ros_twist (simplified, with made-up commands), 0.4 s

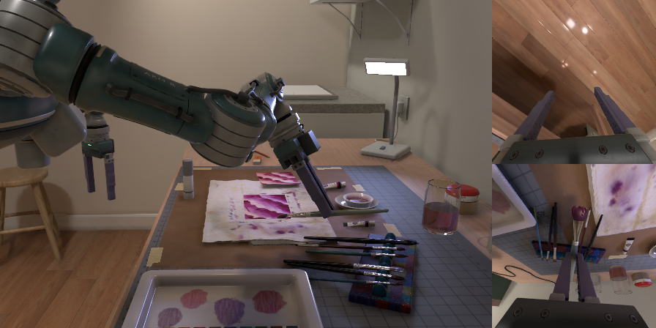R 436 -343 845, 17 -50 -85, 94 34 -1, 10. L 397 295 744, 0 0 -100, 0 100 0, 80. Camera -223 -708 1135, 74 61 -27, 64 -77 0

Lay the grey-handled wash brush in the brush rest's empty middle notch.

right_twist: {linear: {x: -0.008, y: -0.172, z: -0.046}, angular: {x: -0.11, y: -0.05, z: -0.20}}
right_gripper: {position: 0.007}
left_twist: {linear: {x: 0.000, y: 0.000, z: 0.000}, angular: {x: 0.00, y: 0.00, z: 0.00}}
left_gripper: {position: 0.080}
